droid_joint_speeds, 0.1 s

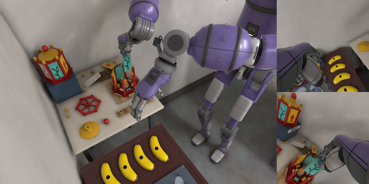R joints 98 42 -100 89 61 -114 138, 479 -317 1073, 0 -13 -99, -5 -99 13, 1, tips 15 39 124, 24 54 126, 6 56 125, -10 41 62. L joints 97 13 -89 69 -123 71 -118, 605 -6 1112, 0 0 -100, -100 0 0, 96, tips 15 12 123, 21 -106 124, 4 -106 125, -13 -107 122. Torso joints 538. Base. Camera 846 323 1632, -36 -56 -75, -79 61 -8

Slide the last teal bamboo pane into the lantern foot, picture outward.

[-0.15, -0.31, -0.59, -0.46, 0.16, 0.64, 0.21, 1.00, 0.000, 0.000, 0.000, 0.004, 0.006, 0.009, 0.003, 0.007, 0.010, 0.000, 0.000, 0.000, 0.00, 0.00, 0.00, -0.01, 0.00, -0.01, -0.01, 0.00, 0.000, 0.000, 0.000, 0.000, 0.000, 0.000, 0.000, 0.000, 0.000, 0.000, 0.000, 0.000, 0.000, 0.000, 0.000, 0.00]
